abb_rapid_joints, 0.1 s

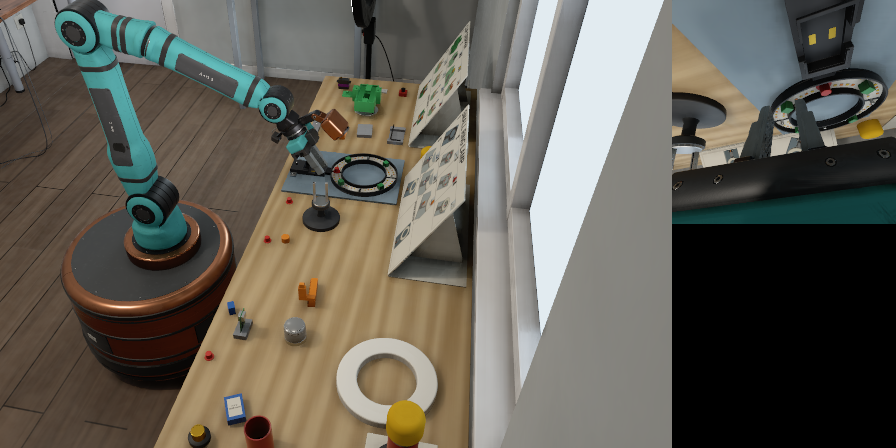R joints 21 -10 124 -4 32 6, 601 -214 64, 50 -23 -83, 42 91 0, 26. Camera 426 -1577 1029, 12 75 -65, 99 -16 0
MoveAbsJ [20.8,-10.4,124.4,-3.7,32.5,6.4], vmax, fine, tool0;
g_MoveTo 25.7;

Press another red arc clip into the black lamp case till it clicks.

MoveAbsJ [27.2,-14.2,127.9,-1.9,32.2,3.3], vmax, fine, tool0;
g_MoveTo 25.9;
